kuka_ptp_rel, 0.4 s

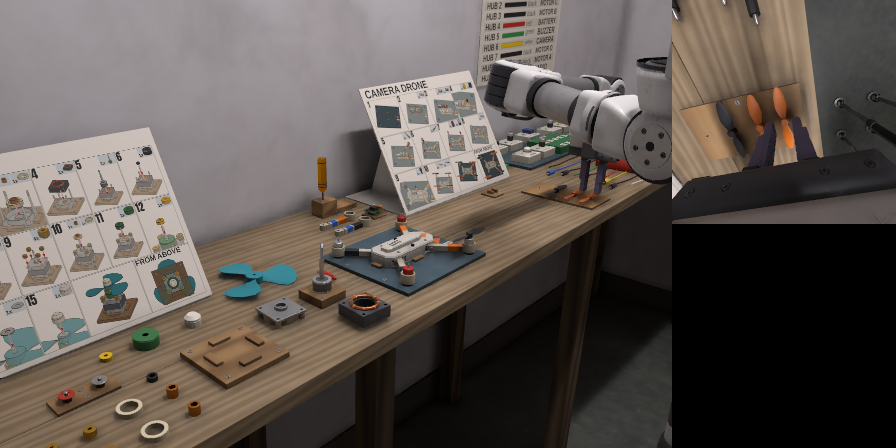R joints 17 94 99 84 85 82 -10, 547 -494 37, 1 0 -100, -100 0 -1, 23. Torso joints 607. Base. Camera -33 947 504, 65 -67 -36, -71 -70 0

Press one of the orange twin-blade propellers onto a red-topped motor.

PTP_REL {A1 0.16, A2 -0.83, A3 0.77, A4 -0.19, A5 0.72, A6 -0.85, A7 -0.04}
